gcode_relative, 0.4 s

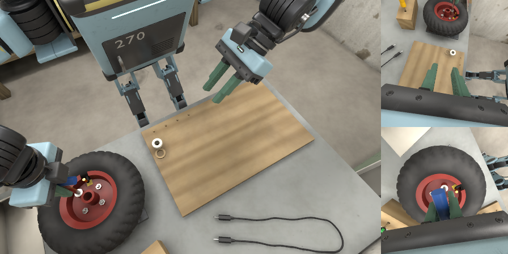R 427 -345 138, 0 0 -100, -92 39 0, 17. L 426 38 234, 0 -67 -74, -100 0 0, 30. Base. Camera 675 -144 620, -44 21 -87, 48 87 -3

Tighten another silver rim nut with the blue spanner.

T1 G91 G1 X0.0 Y0.0 Z0.0 A0.1 B0.0 C-0.2 S54.2
